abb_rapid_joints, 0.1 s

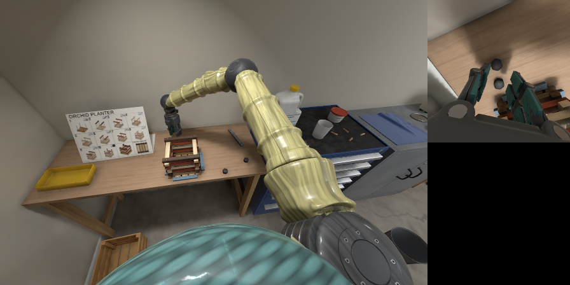R joints 101 20 45 68 119 59 -89, 921 -158 82, -1 0 -100, -83 -56 1, 43. Torso joints 793. Base. Head -27 46. Camera 123 -37 782, 62 -32 -72, -45 -89 0
MoveAbsJ [101.2,19.8,45.3,67.8,119.2,58.6,-88.7], vmax, fine, tool0;
g_MoveTo 43.4;
Set_torso [792.7];
Set_base [0.0,0.0,0.0];
Set_head [-27.0,46.0];

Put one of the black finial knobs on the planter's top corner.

MoveAbsJ [98.7,18.9,46.6,64.4,118.3,58.7,-95.9], vmax, fine, tool0;
Set_base [-0.1,0.0,0.0];
